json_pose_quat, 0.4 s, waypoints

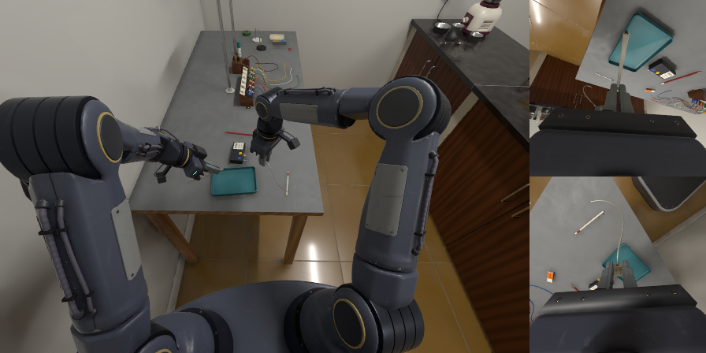R 539 -82 190, 4 8 -100, -73 68 2, 15. L 530 81 182, 20 -58 -79, 94 33 0, 4. Camera 47 -11 766, 59 -9 -80, -14 -99 0
{"right": {"position": [0.539, -0.082, 0.190], "rotation": [0.036, -0.398, 0.916, 0.028], "gripper": 0.015}, "left": {"position": [0.530, 0.081, 0.182], "rotation": [0.264, 0.545, 0.773, -0.189], "gripper": 0.004}}

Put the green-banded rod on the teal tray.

{"right": {"position": [0.538, -0.043, 0.191], "rotation": [0.024, -0.528, 0.849, 0.022], "gripper": 0.000}, "left": {"position": [0.524, 0.104, 0.193], "rotation": [0.252, 0.592, 0.738, -0.205], "gripper": 0.000}}
